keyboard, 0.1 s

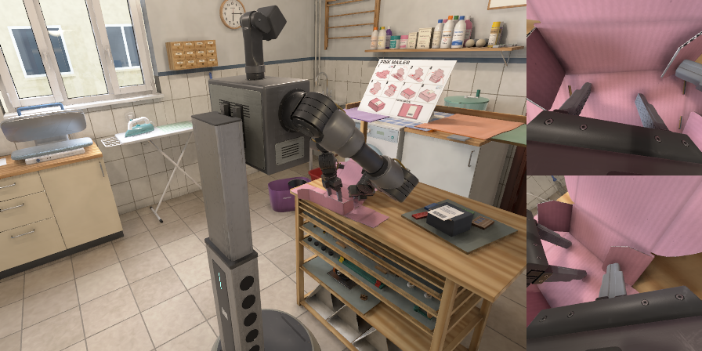R 415 720 1352, -1 70 72, 100 0 2, 0. L 324 742 1407, 23 97 10, 40 0 -92, 79. Base. Camera 1609, -2 40 92, 100 6 0

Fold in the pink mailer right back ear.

-
